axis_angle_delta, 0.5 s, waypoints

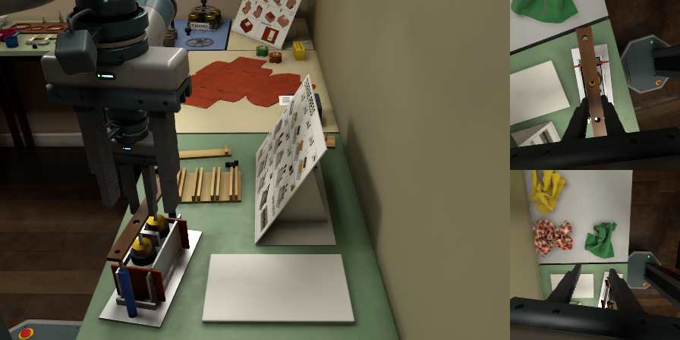R 626 -398 448, 0 0 -100, -99 13 0, 60. L 511 -77 182, 0 0 -100, -99 14 0, 27. Base. Camera 780 -818 758, -5 84 -54, 100 5 -1

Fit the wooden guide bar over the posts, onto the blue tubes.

right position: 0.0 0.1 0.0
left position: 0.2 0.0 -1.7; rotation: 0.11 0.12 -0.99 0.5; gripper: 2.1
base: 0.0 0.0 0.0
